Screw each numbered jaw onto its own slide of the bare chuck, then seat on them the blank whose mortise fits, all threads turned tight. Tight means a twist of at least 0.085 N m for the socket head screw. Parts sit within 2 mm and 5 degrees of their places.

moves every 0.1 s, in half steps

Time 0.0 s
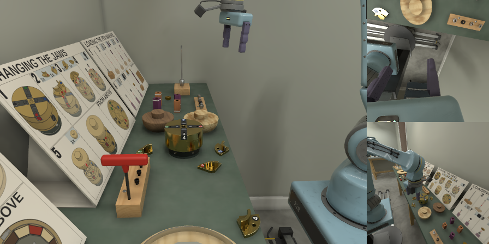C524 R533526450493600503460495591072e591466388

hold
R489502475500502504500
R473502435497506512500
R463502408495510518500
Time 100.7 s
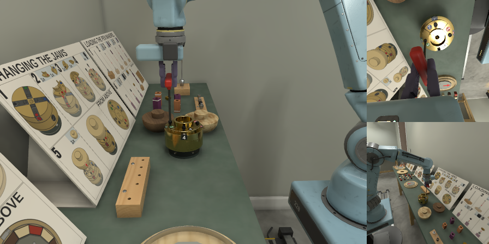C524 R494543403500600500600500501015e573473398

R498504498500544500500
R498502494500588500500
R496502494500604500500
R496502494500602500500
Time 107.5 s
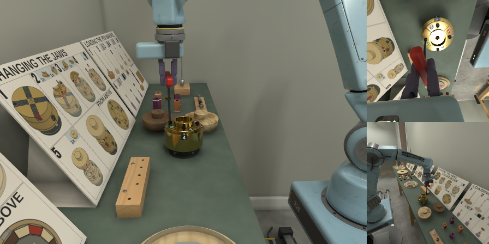C524 R494542403500600500599500514015e574473398

hold
R502506502
R500510500
R500508500500510500500
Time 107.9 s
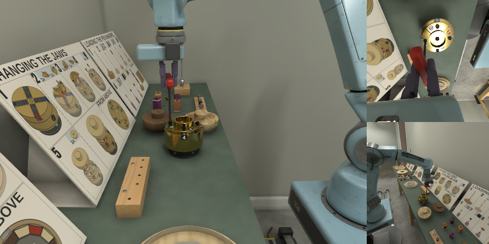C524 R494543403500600500599500513015e574473398

R500504500500524500500
R500502496500554500500
R498502494500584498500
R498502494502598498500
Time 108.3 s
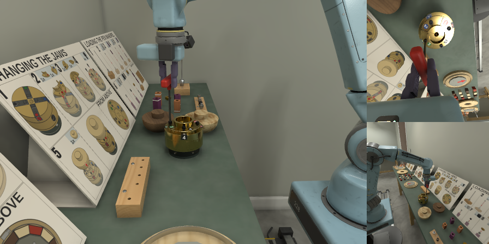C524 R494543403500600500594500466015e573473396

R496502494500602500500
R496502496500602500500
R494502496500602498500
R494502498502602498500
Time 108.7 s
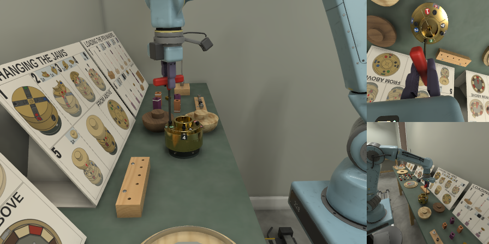C524 R493543402500600500544500410015e572472392

R494502498502602500500
R494502500500600500500
R492502502500602500500
R492502504500604498500
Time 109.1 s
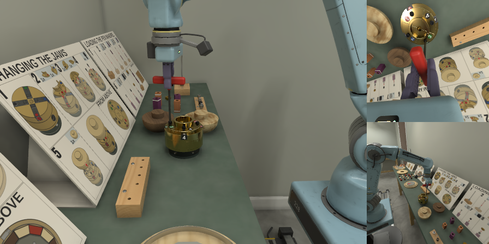C524 R492543401500600500470500405015e571472389

R494502504500606498500
R496502506502606500500e494502496
R496502506502606500500
R496502508500606500500
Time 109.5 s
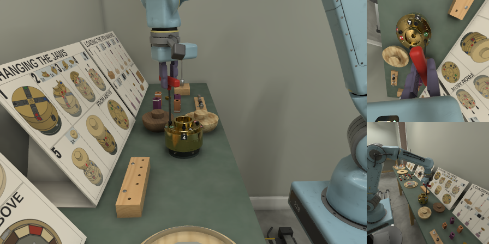C524 R491543402500600500411500454015e569473388

R498502508500608498500
R500502508500606500500
R502502508500606500500
R502502508500606498500
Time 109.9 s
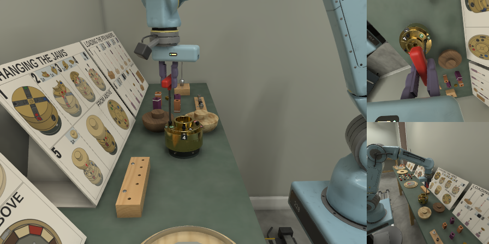C524 R491543404499600499403500522015e568473385

R502502508500606498500
R506502506502604500500
R506502504502606500500
R506502504502608498500
